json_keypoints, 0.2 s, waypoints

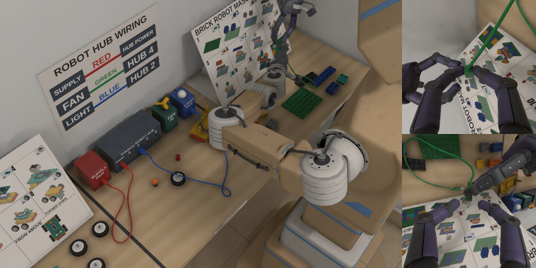R 451 -237 215, -3 40 -92, 15 91 39, 30, tips 0 -24 146, 0 23 147. L 434 -218 185, 45 -85 -26, 18 37 -91, 8, tips 0 12 145, 0 -12 146. Base. Camera -92 805 1152, 40 -47 -78, -76 -65 -1
{"right": {"points": [454.0, -284.5, 324.9, 446.8, -259.2, 205.1, 454.5, -213.9, 224.7], "thumb": [0.0, -23.6, 146.1], "index": [0.0, 23.0, 146.7]}, "left": {"points": [379.6, -115.1, 216.2, 436.5, -212.4, 172.5, 431.4, -222.8, 198.2], "thumb": [0.0, 12.5, 145.2], "index": [0.0, -12.4, 145.9]}, "base": [0.0, 0.0, 0.000]}

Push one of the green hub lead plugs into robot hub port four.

{"right": {"points": [457.1, -279.4, 327.5, 454.1, -260.6, 206.4, 453.4, -213.8, 224.0], "thumb": [0.0, -23.8, 146.1], "index": [0.0, 22.9, 146.7]}, "left": {"points": [374.5, -115.3, 214.6, 430.6, -214.1, 174.6, 427.0, -221.5, 192.9], "thumb": [0.0, -11.0, 132.0], "index": [0.0, 21.7, 125.0]}, "base": [0.0, -0.1, -0.001]}
